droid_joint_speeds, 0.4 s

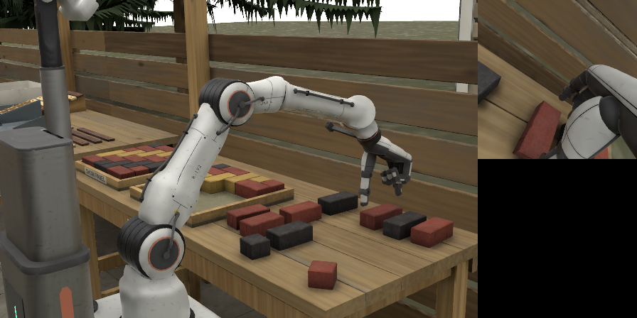R joints 1 30 76 -11 43 -11, 809 10 90, 0 -1 -100, 100 -1 0, 83, tips 21 -5 177, 21 138 178, 9 62 105, -14 57 93, -30 56 84. Torso joints 352. Base. Camera -478 -1096 630, 56 79 -25, 81 -59 -3

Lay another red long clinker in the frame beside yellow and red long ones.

[0.00, 0.06, 0.10, 0.05, -0.19, 0.06, 0.39, 0.000, 0.000, 0.000, 0.000, 0.000, 0.000, 0.000, 0.000, 0.000, 0.000, 0.000, 0.000, 0.000, 0.000, 0.000, 0.000, 0.000, 0.000, 0.000]
